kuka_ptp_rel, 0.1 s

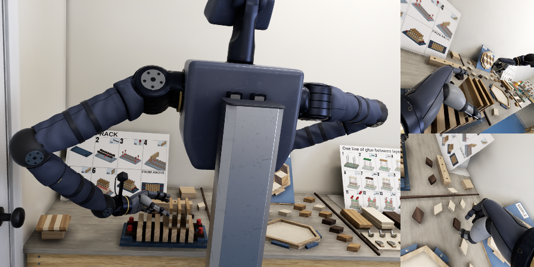R joints 78 66 -119 127 28 -33 50, 389 -186 992, 0 0 -100, 73 68 0, 15, tips 15 26 124, 15 68 126, 6 43 74, -10 40 66, -21 39 59. L joints -38 60 -29 112 7 30 92, 230 154 976, -5 -96 -27, -100 5 -2, 96, tips 16 12 123, 24 -106 124, 6 -106 125, -10 -41 66, -21 -39 60. Torso joints 877. Base. Camera -907 236 1491, 96 -15 -22, -13 -99 9

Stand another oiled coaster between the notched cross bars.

R: GRIP(14.9)
L: PTP_REL {A1 -2.86, A2 1.32, A3 4.77, A4 0.80, A5 0.89, A6 -0.43, A7 -3.12}
